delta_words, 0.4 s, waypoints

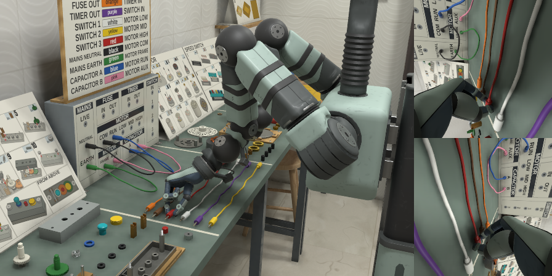R 76 554 1437, 21 80 56, -93 -1 36, 0, tips 12 31 104, 13 51 106, 5 37 55, -8 34 49. L -69 554 1082, -24 81 -54, 92 2 -38, 1, tips 12 -30 104, 13 -50 106, 6 -37 55, -8 -34 49. Base. Camera 566, 1 32 95, 100 -3 0

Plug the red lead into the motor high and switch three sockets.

R left 2 up 8 away 1 tipnear 1 close 1t501511496i502487495m500501498r500501498 L left 1 up 9 away 1 tipaway 0 close 1t501489497i502514495m500500499r500498498 B500500500
